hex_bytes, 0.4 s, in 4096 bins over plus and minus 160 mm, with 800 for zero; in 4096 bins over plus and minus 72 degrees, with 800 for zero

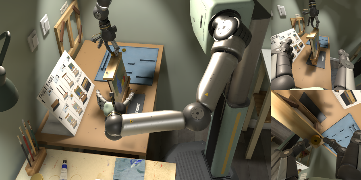R -144 912 1359, 18 98 -3, -63 14 77, 41, tips 0 -30 145, 23 101 130, 0 28 146, -23 103 129. L -112 893 985, -5 15 99, 100 1 5, 126, tips 0 76 145, 23 -74 147, 0 -74 147, -23 -74 147. Base. Camera 1249, -2 66 75, 100 3 0

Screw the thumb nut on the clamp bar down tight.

802809803806802817EC780085B7F480080080080077D7E78007FB80C7FE8007FB800800800000800800800800800800800800800800800800800800800
